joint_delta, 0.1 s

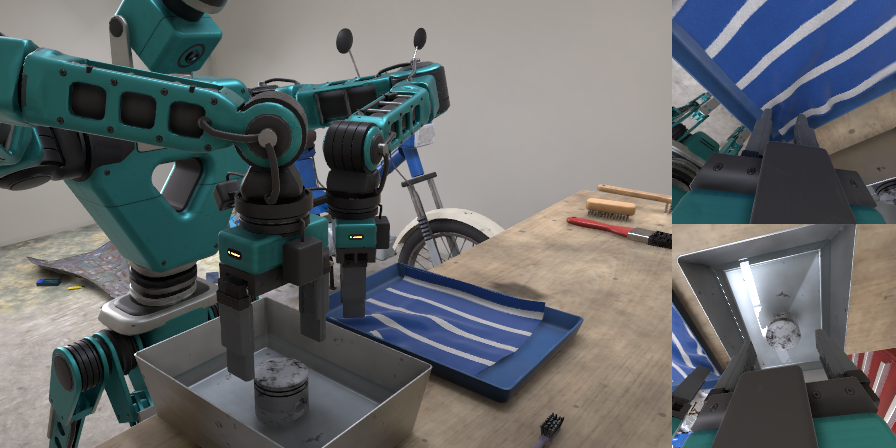R joints 119 33 -121 84 116 -79 43, 513 -191 93, 0 0 -100, 0 -100 0, 86. L joints 101 17 -101 95 100 -82 121, 430 21 37, 0 0 -100, 70 -71 0, 34. Torso joints 162. Camera 900 -547 386, -63 71 -31, 75 66 0

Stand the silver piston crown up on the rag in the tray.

R483500492507487523506500 L543519521500542465482500
